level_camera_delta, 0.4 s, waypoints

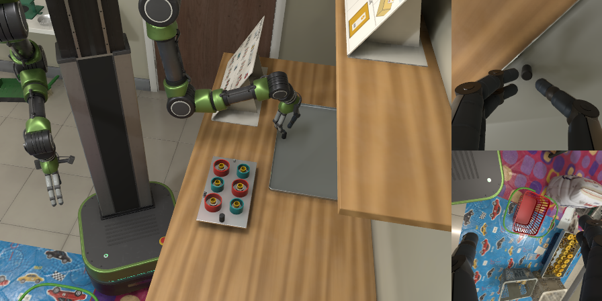R -563 1227 973, 10 94 -33, 29 -34 -89, 126, tips 0 -75 146, 12 74 147, -12 74 147. L 268 1128 1232, 0 100 -1, 84 1 54, 22, tips 0 20 146, 12 -19 147, -12 -19 147. Base. Camera 2012, 2 72 70, 100 -3 0

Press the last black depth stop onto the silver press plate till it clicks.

R499500500500500500500i500500500m500500500 L501505501500500499499t500500500i500500500m500500500 B500500500
